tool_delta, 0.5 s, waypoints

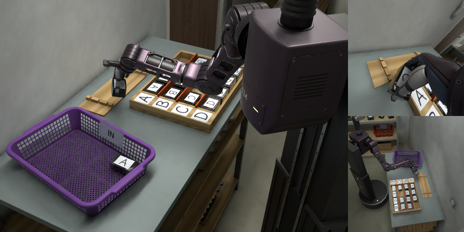R -202 797 1229, -27 96 -2, -15 -3 99, 79, tips 13 -9 104, 18 83 106, 3 82 106, -10 82 102, -23 80 90. Base. Camera 924, 0 61 79, 100 -1 0

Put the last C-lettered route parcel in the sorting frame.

R355544469489510533485t498514503i500496501m501495500r500496501l500500501
